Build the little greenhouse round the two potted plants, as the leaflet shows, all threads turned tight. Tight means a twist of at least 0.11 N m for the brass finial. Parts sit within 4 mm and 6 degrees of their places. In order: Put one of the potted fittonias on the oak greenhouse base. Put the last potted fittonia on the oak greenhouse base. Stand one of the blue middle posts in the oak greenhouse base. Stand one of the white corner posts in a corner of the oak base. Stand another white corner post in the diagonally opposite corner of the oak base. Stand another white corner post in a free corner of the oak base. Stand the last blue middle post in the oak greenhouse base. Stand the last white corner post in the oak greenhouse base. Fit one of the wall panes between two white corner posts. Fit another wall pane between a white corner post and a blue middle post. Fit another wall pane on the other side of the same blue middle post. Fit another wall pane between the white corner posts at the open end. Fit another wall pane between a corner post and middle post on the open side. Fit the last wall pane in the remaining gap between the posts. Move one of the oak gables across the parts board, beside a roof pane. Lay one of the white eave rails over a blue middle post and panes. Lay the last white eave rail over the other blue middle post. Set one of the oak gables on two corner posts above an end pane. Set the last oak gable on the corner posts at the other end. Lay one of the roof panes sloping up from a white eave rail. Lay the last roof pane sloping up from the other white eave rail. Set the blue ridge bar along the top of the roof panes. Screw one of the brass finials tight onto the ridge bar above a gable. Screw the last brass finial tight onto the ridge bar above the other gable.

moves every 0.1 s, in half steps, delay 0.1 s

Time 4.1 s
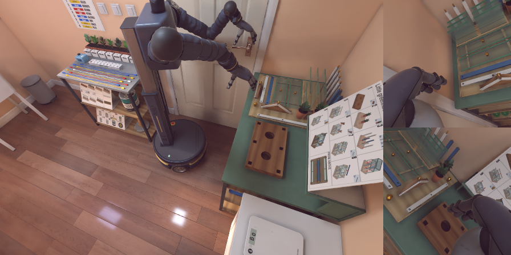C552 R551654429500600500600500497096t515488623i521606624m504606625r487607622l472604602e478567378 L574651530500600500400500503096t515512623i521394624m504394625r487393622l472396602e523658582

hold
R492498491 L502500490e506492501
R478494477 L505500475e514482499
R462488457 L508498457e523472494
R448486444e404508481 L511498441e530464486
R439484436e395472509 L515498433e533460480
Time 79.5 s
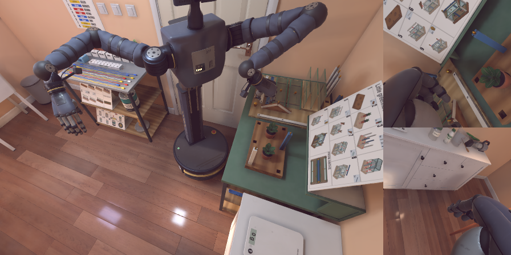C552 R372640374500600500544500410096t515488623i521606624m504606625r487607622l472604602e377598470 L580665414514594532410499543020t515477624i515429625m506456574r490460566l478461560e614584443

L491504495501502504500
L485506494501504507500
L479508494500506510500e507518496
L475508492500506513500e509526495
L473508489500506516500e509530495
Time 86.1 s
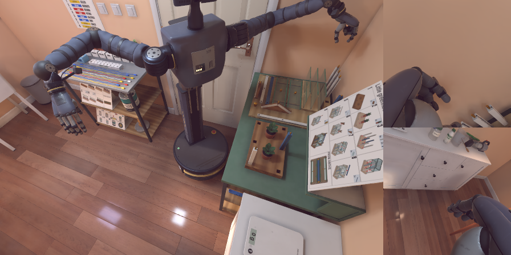C552 R372640374500600500544500410096t515488623i521606624m504606625r487607622l472604602e377598470 L691634484516598494409517537020t515477624i515429625m506456574r490460566l478461560e609628545

L514476501e521512475
L534510500e520522473
L550558500e514534476
L554586502e506538482
L551594502e500530490
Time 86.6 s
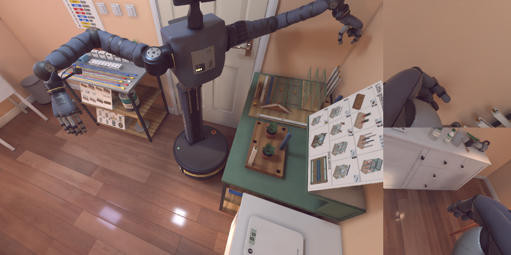C552 R372640373500600500544500410096t515488623i521606624m504606625r487607622l472604602e377598470 L699639485516599494409517537020t515477624i515429625m506456574r490460566l478461560e613632540

L547598503e499516496
L542598504e500508497
L538596502e502504496
L534590500e503502495
L521574501
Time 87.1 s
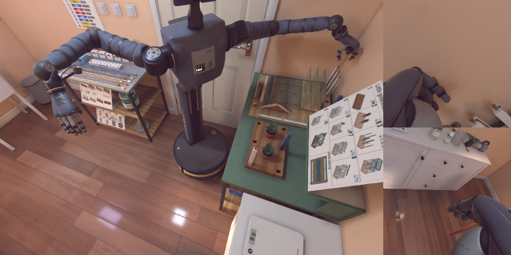C552 R372640374500600500544500410096t515488623i521606624m504606625r487607622l472604602e377598470 L711665485516599494409517537020t515477624i515429625m506456574r490460566l478461560e614636538

L508552501497500500500
L500526500
hold
hold
hold
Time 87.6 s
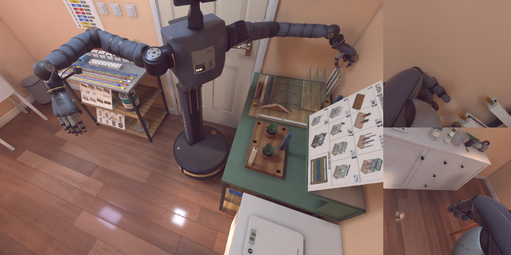C552 R372640374500600500544500410096t515488623i521606624m504606625r487607622l472604602e377598470 L713674485516598493409517537020t515477624i515429625m506456574r490460566l478461560e614637537

hold
Le501512494
Le498530488
L500500500e499538483
Le498542478
Le498542476
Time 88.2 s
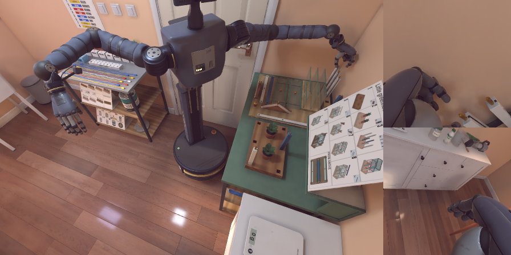C552 R372640374500600500544500410096t515488623i521606624m504606625r487607622l472604602e377598470 L713674485516598493409517537020t515477624i515429625m506456574r490460566l478461560e613642535

Le498544473
Le500540472
Le500538469
Le499538464
Le500532466
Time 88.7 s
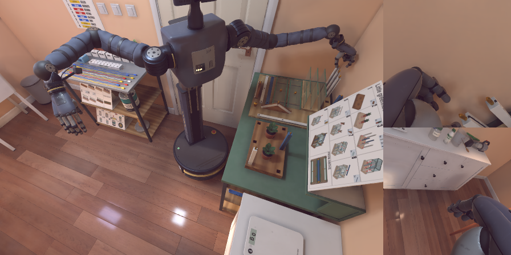C552 R372640374500600500544500410096t515488623i521606624m504606625r487607622l472604602e377598470 L713674485516598493409517537020t515477624i515429625m506456574r490460566l478461560e613653528

L500500497
hold
hold
L501502502
L502520499500498500500
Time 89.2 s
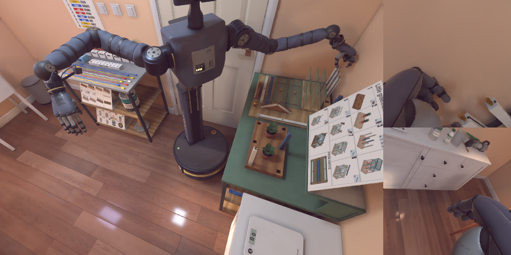C552 R372640374500600500544500410096t515488623i521606624m504606625r487607622l472604602e377598470 L713674485516598493409517537020t515477624i515429625m506456574r490460566l478461560e613657523

L503538495502496499500
L503550495
L502554499
L500550500
L500540500
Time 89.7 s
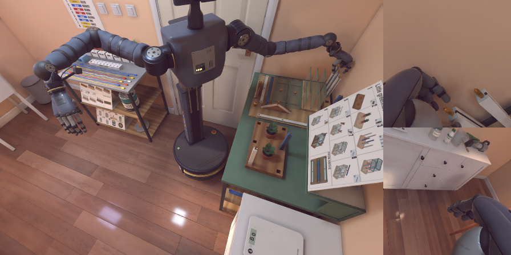C552 R372640374500600500544500410096t515488623i521606624m504606625r487607622l472604602e377598470 L714685484516598494408518535020t515477624i515429625m506456574r490460566l478461560e611661522

L500522500
hold
hold
L500500500t500496500i500503500
Lt500495500i500504500
Lt500495500
